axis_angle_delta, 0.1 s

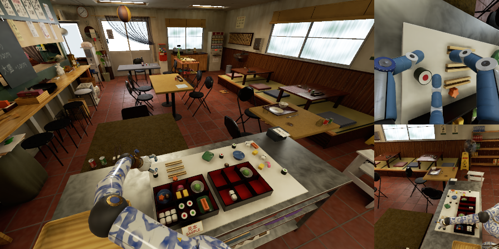R 679 126 880, 43 -48 -77, -39 -86 32, 47, tips 0 -31 147, 27 16 147, -27 16 147. Base. Camera 24 122 1599, 79 -27 -55, -32 -95 0

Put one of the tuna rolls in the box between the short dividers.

position: -0.5 -0.1 0.1; rotation: 0.10 0.01 0.99 0.3; gripper: 4.6; thumb: 0.0 0.0 0.0; index: -0.1 -0.1 0.0; middle: 0.1 -0.1 0.0
base: 0.0 0.0 0.0
